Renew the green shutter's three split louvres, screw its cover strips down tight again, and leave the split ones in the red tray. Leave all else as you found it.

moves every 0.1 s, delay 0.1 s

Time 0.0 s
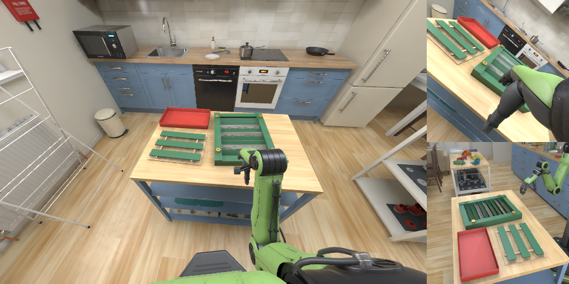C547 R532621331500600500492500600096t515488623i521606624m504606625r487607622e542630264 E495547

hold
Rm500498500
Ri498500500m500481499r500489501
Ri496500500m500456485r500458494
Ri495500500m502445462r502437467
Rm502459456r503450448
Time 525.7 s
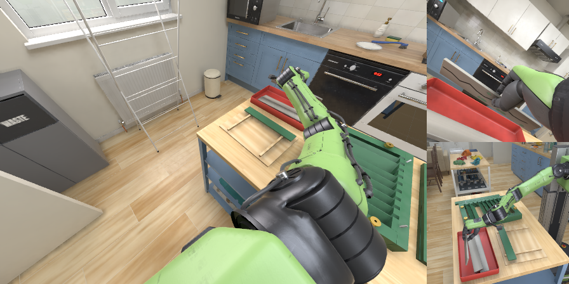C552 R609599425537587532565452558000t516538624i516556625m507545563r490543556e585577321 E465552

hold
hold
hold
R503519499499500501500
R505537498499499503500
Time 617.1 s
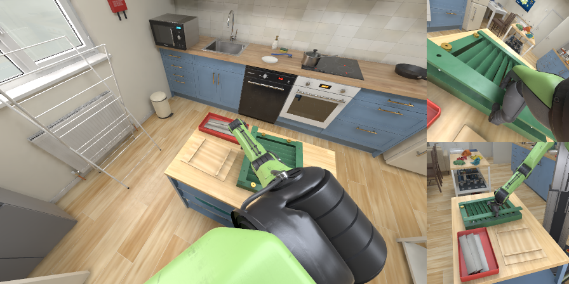C552 R556676375499600500594501467022t517521606i517571608m506546563r490543556e550612313 E465552

hold
R501502500
R502505500
R501508499
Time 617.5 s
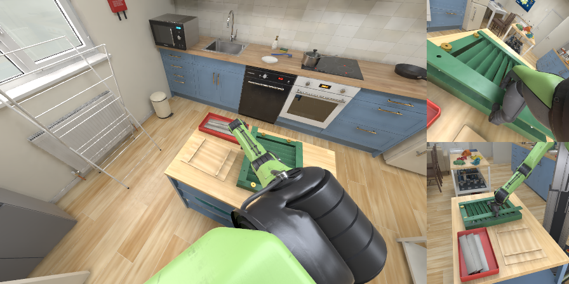C552 R556677375499600501594501467022t517521606i517571608m506546563r490543556e550612313 E465552

R500509499500500501500
R499510500
R499510500501500501500
R499507500
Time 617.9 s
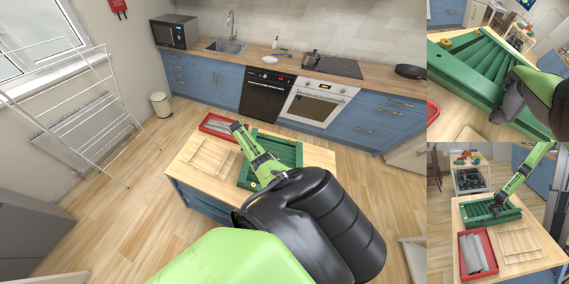C552 R556681375498600501594502467022t517521606i517571608m506546563r490543556e548612313 E465552

R499504500
R500501500500500500500
R501500499
hold
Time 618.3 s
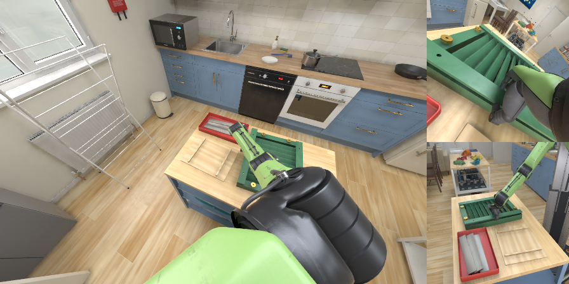C552 R556683375497600501594503467022t517521606i517571608m506546563r490543556e548613313 E465552

R502500500
R501500501
hold
R499500501
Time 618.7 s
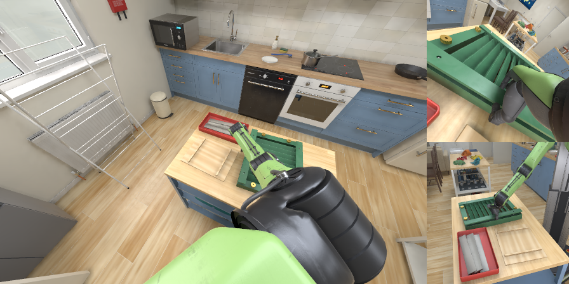C552 R557683375497600501594503467022t517521606i517571608m506546563r490543556e548612314 E465552

R499501499
hold
hold
hold
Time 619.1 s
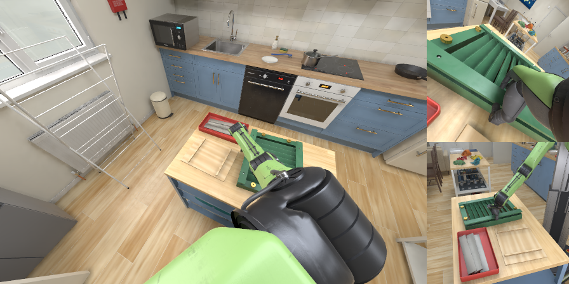C552 R556683375497600501594503467022t517521606i517571608m506546563r490543556e548612313 E465552

hold
hold
R500499500
hold
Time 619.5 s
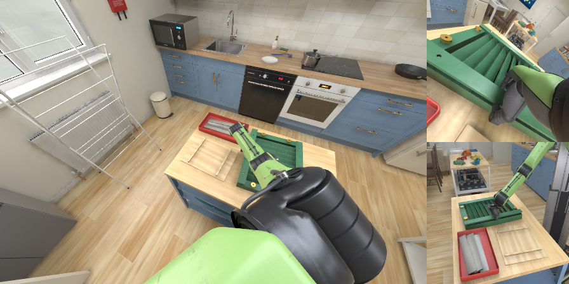C552 R556683375497600501594503467022t517521606i517571608m506546563r490543556e548612313 E465552

hold
hold
R501502500
R501504500
R500503499500500500500
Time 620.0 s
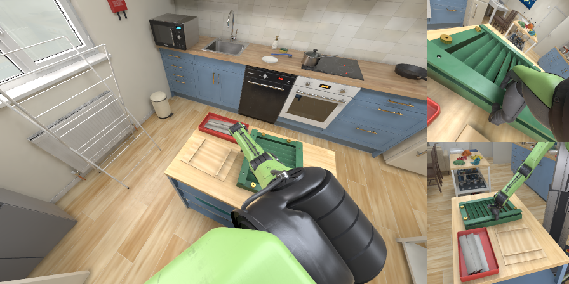C552 R557684375497600501594503467022t517521606i517571608m506546563r490543556e548612314 E465552

R499502499
R500501500
R501501500
hold
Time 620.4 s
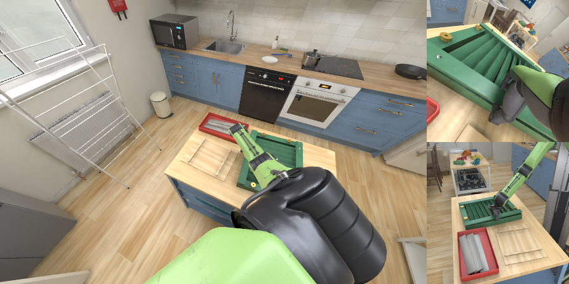C552 R557684375497600501594504467022t517521606i517571608m506546563r490543556e548612314 E465552

R501501500500500500500
hold
R500500500
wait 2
R500503500
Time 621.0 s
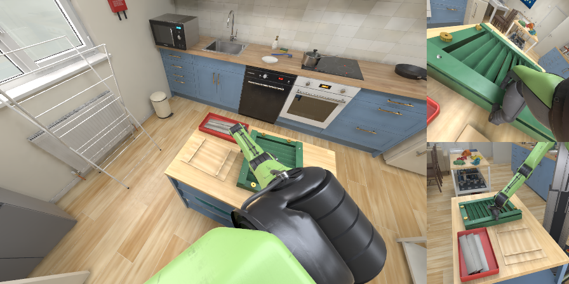C552 R557685375497600501594503467022t517521606i517571608m506546563r490543556e548612313 E465552

R500505500501500501500
R500506500
R500506500
hold
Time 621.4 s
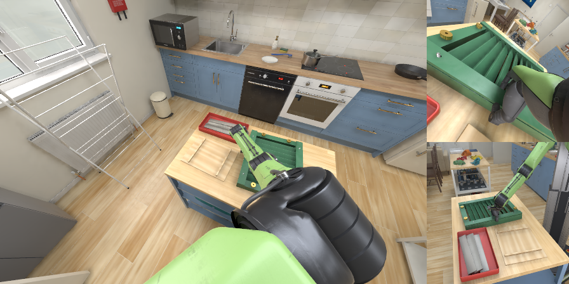C552 R557686375496600502594505467022t517521606i517571608m506546563r490543556e547613314 E465552

Rt500504499i501495498
Rt500501500i500498500
Rt500499500i500501500
Rt500497501i500502500
Rt499496501i500503500
Rt498495502i499504500
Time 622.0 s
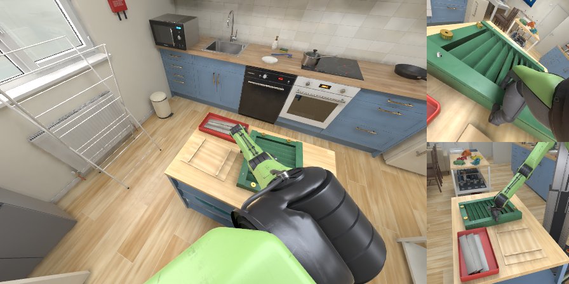C552 R557687375496600502594505467025t516520606i517574608m506546563r490543556e547612314 E465552

Rt499494502i499504500m500499505r500498504
Rt500498501m500498507r500499505
R499500500t501500500m500498507r500499505
Rm500500506r500499506
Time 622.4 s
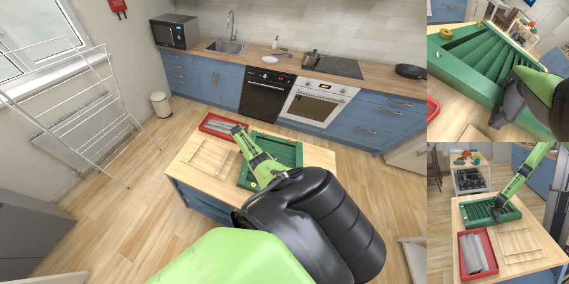C552 R557687375496600502594505467030t516515608i516578608m506543570r490541561e547613314 E465552

Rm500500504
hold
Rm500500501
Rm500500501r500500501
hold
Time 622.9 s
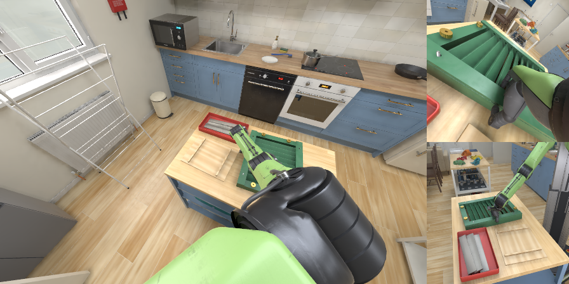C552 R556687375496600502594505467030t516516607i516578608m506543574r490540566e547612314 E465552

R500499500t500502499i501496500
R500495500t500504499
R500489500499499499500i500499500
R500483500499498498500t500504499i500498499m500500499r500500499
R499479501500496499500t500501500i500499500m499500500r501500500
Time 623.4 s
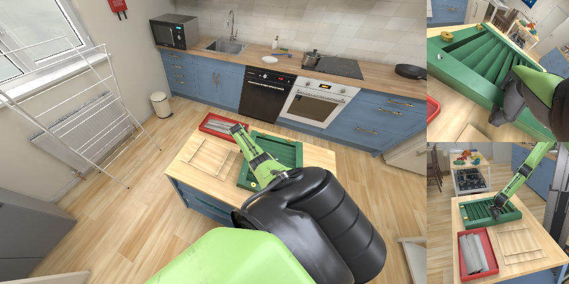C552 R556683375497600501595503468024t516520606i516575608m506544574r490540566e548613313 E465552

R490477507499491501500i500497499m500500499r500500499
R481476514499485504500t500502500i500495499m500500498r500500498
R476477518499482506500t501500500i500501500m500500501r500500501
R475477519499481506500t500499500i499502501m500500501r500500501
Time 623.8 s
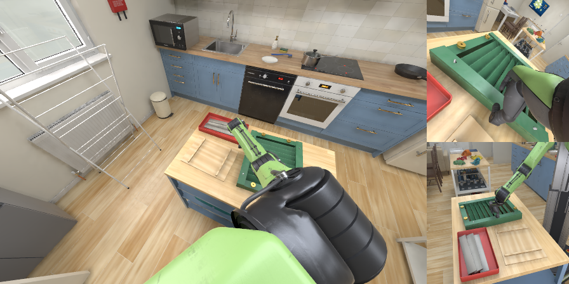C552 R550673380493600499599507486021t516521606i517571607m506543573r490540565e550612313 E465552

R475477518499481506500t500499500
R475477517500481505500i500501500
R475478516501482505500
R475477516501481504500
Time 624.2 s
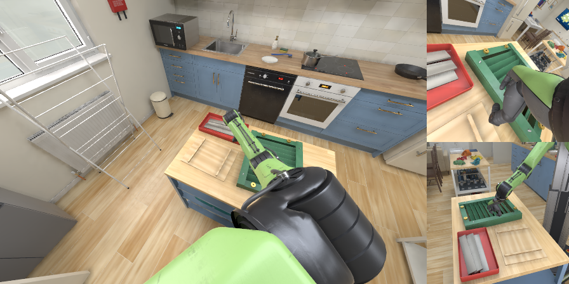C552 R540664387486599496598515513023t516521606i516574607m506543574r490540566e548611315 E465552

R476478516501481504500
R476478517501481503500
R475478517502481503500
R475478517502481503500
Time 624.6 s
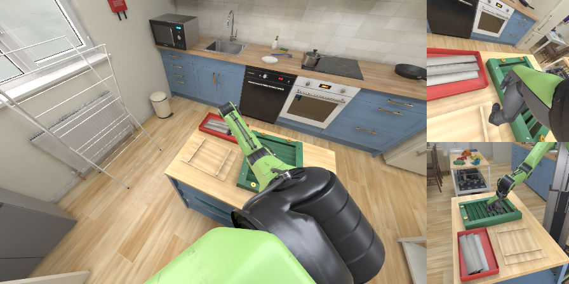C552 R530654393483598493590519540023t516521606i517574607m506543574r490540566e544609318 E465552

R475477517502481502500
R475477517502481502500
R475477517503481501500
R474477517503481501500
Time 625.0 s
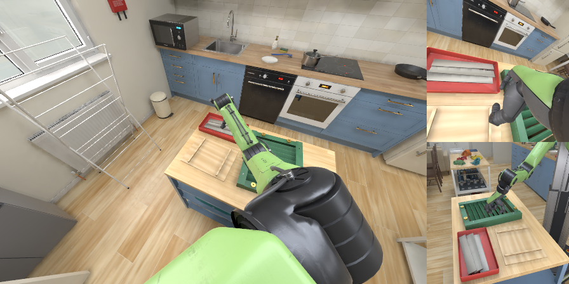C552 R520645400482598491575519563023t516521606i517574607m506543574r490540566e540607322 E465552

R474477517503481501500
R474477517502481500500
R473476518502481500500
R472476518503480499500
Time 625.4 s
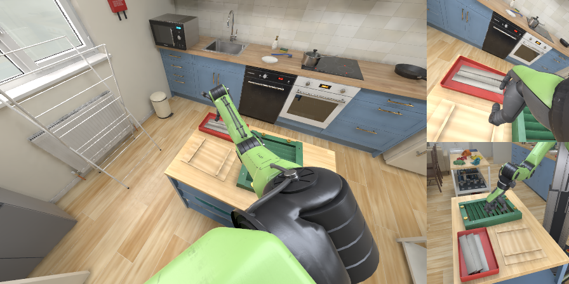C552 R509635408485598490554517582023t516521606i517574607m506543574r490540566e533602326 E465552

R473476518503480499500
R473475518503481499500
R472474519503481499500
R471475519504481498500
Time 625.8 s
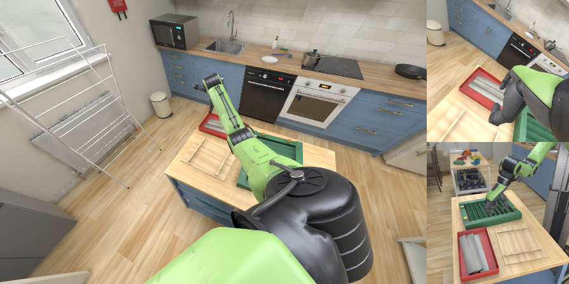C552 R498625415490599490529513595023t516521606i517574607m506543574r490540566e525594331 E465552

R471475519504481498500
R472475518504482498500
R472474518505482497500
R472475517506482497500
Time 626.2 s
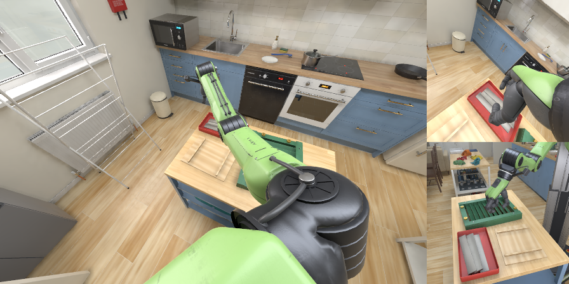C552 R486614423496600493503507600023t516521606i517574607m506543574r490540566e516583336 E465552

R475477514506484497500
R479481511505486497500
R487488507503492498500
hold
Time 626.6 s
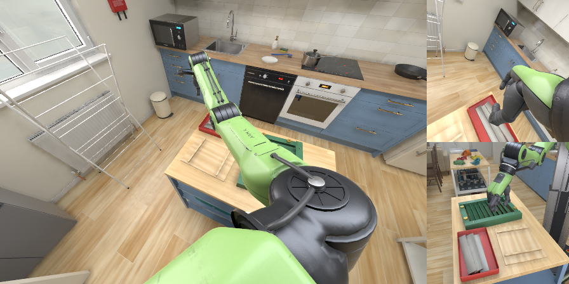C552 R478606428500600500484500599023t516521606i517574607m506543574r490540566e510574338 E465552

hold
hold
R500500500500500500500
B500500499
B500500493
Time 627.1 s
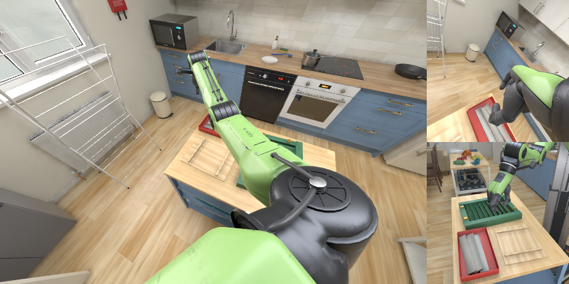C552 R478606428500600500484500599023t516521606i517574607m506543574r490540566e510574338 E465552

B500500480
R502500500 B500500464
B500500450
R503500500 B500500439
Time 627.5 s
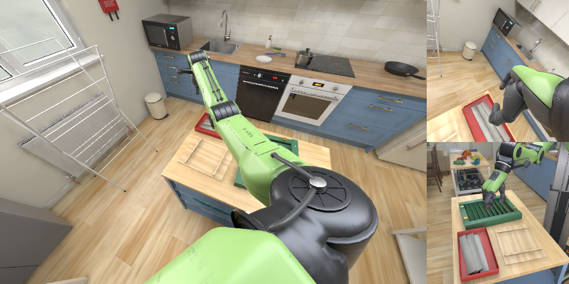C552 R478606428501600500484500599023t516521606i517574607m506543574r490540566e513574338 E465552

R502500500 B500500431
B500500426
B500500423
B500500424
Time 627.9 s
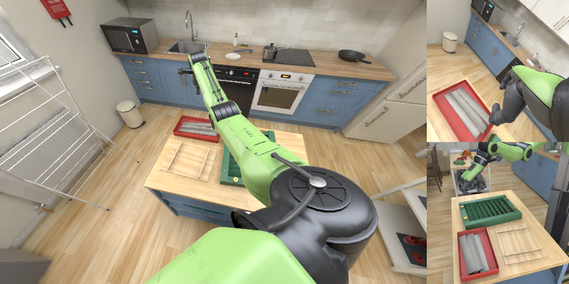C552 R479607428501600500484500599023t516521606i517574607m506543574r490540566e514574338 E465552

B500500428
B500500435
B500500444
B500500456
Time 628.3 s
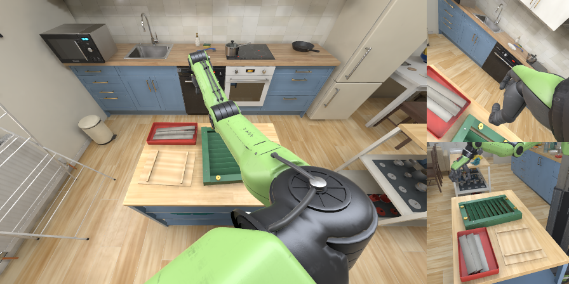C552 R478607429500600500484500599023t516521606i517574607m506543574r490540566e512574338 E465552

R498500499 B500500470
R498500499 B500500485
R497500499
hold
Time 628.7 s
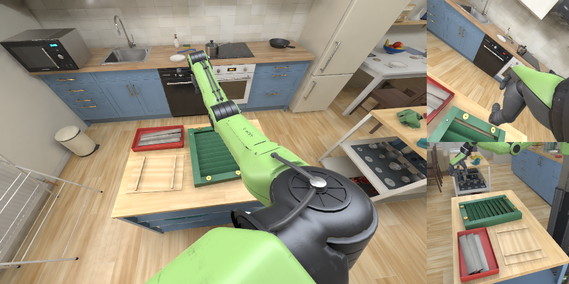C552 R478606428500600500484500599023t516521606i517574607m506543574r490540566e510574338 E465552

hold
hold
hold
R500500500
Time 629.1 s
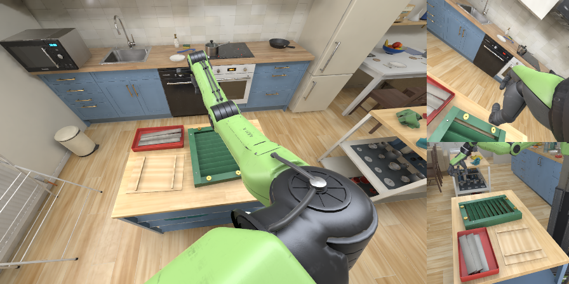C552 R478606428500600500484500599023t516521606i517574607m506543574r490540566e510574338 E465552

R499503500e500503500
R499507500e500508500
R500512499e500513500
R500516500e500517500
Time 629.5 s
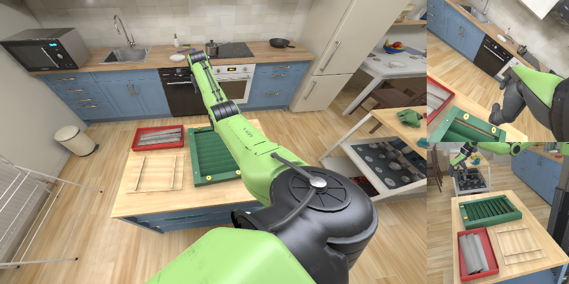C552 R478606428500600500484500599023t516521606i517574607m506543574r490540566e510575339 E465552

R500521500e500521500
R500525500e500524500
R500528500e500525499
R500527500e500524499
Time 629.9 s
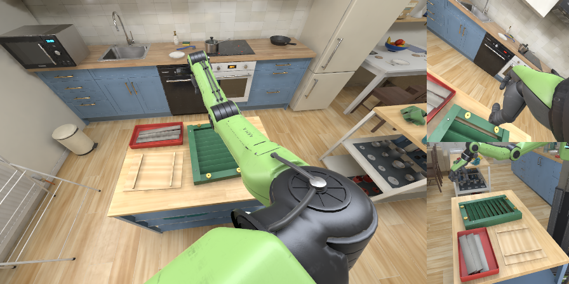C552 R478607428500600500484500599023t516521606i517574607m506543574r490540566e510576338 E465552

R500524500e500523500
R499522500e500523500
R499523500e500523500
R500523500e500523500
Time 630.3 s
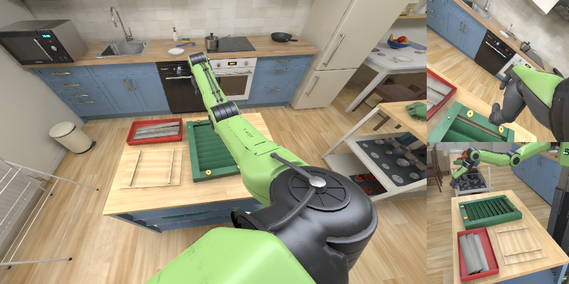C552 R478608428500600500484500599023t516521606i517574607m506543574r490540566e510576338 E465552

R500523500e500523500
R500523500e500523500
R500523499e500523500
R500519499e500521500
